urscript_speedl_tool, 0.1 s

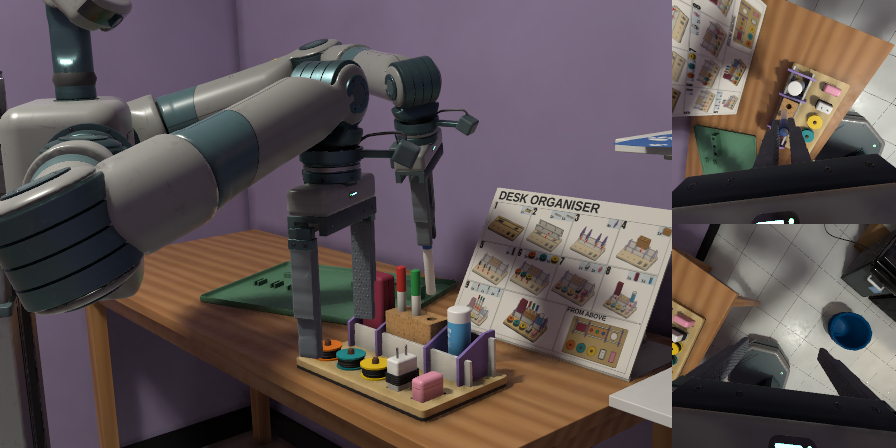R -9 298 893, 0 100 0, -44 0 -90, 128. L 137 294 1337, 8 97 23, -34 24 -91, 15. Base. Camera 1269, -1 20 98, 100 4 0

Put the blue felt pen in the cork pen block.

speedl(in_tool([0.000, 0.000, 0.000, 0.00, 0.00, 0.00]), a=5) # right
rq_move(0) # right
speedl(in_tool([-0.001, 0.009, 0.040, 0.00, 0.00, 0.00]), a=5) # left
rq_move(240) # left
set_base([0.000, 0.000, 0.00])
